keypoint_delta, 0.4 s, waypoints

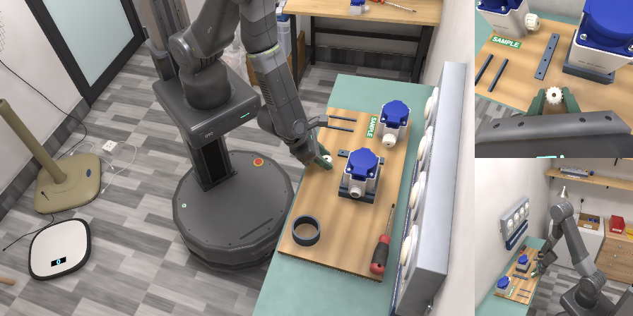R 117 913 716, 57 82 1, 2 0 -100, 35. Base. Camera 1750, -11 77 63, 99 15 0

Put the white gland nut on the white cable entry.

R500486498500500489500500511 B501500500
